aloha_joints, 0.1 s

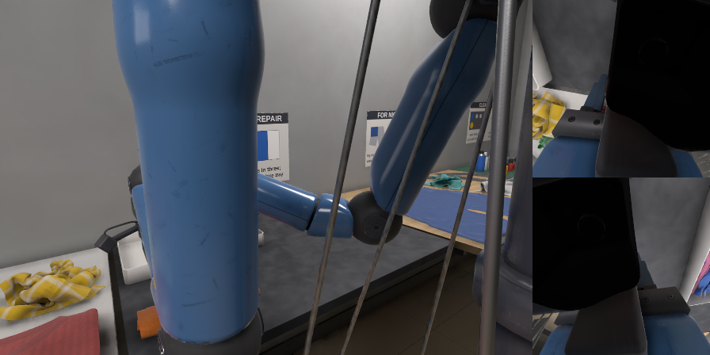R joints -45 15 96 -3 -108 -45, 405 94 64, 7 0 -100, 100 -1 7, 40. L joints -1 -4 119 0 -111 -89, 406 210 63, 6 0 -100, -100 1 -6, 50. Torso joints 687. Base. Camera -148 290 388, 84 -51 -20, -52 -85 -4
[-0.020, -0.077, 2.079, -0.005, -1.944, -1.562, 0.53, -0.784, 0.257, 1.673, -0.049, -1.882, -0.790, 0.43, 0.687, 0.000, 0.000, 0.000]

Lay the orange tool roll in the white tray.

[-0.018, -0.086, 2.087, -0.005, -1.942, -1.564, 0.93, -0.789, 0.254, 1.674, -0.046, -1.884, -0.784, 0.85, 0.687, 0.000, 0.000, 0.000]
